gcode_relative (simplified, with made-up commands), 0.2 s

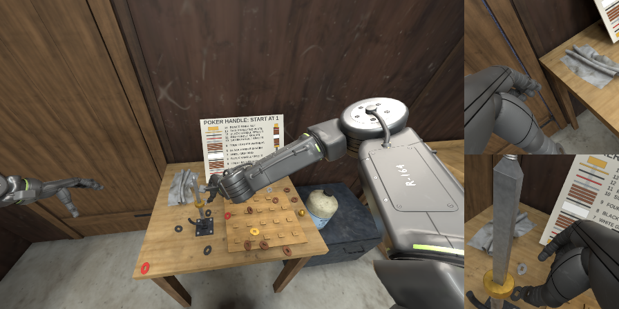R 486 -8 174, 5 41 -91, 100 -8 2, 24, tips 13 14 105, 12 64 106, 5 37 61, -8 34 52, -18 33 48. L 521 370 202, -9 -33 -94, -97 26 0, 81, tips 13 10 103, 18 -89 104, 3 -90 105, -11 -90 102, -24 -88 86. Base. Camera 138 -17 622, 77 -16 -62, -21 -98 0

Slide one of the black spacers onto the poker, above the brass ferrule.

T1 G91 G1 X31.5 Y-3.1 Z1.3 A0.4 B0.6 C9.8 S23.4
